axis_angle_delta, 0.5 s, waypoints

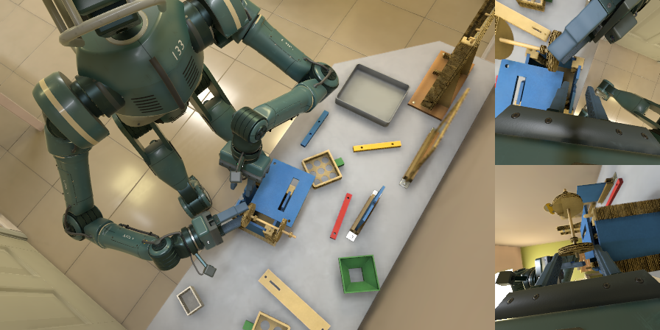R 451 -44 181, 18 98 -11, 9 -12 -99, 61. L 395 -8 177, 17 -38 -91, -91 -41 0, 33. Base. Camera 678 -85 1045, -34 14 -93, 62 78 -11

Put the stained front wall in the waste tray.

right position: 0.0 0.1 -1.3; rotation: -0.87 0.49 0.00 1.2; gripper: 5.4
left position: 0.1 0.0 -0.1; rotation: -0.98 0.15 -0.13 0.4; gripper: 1.8
base: 0.0 0.0 0.0
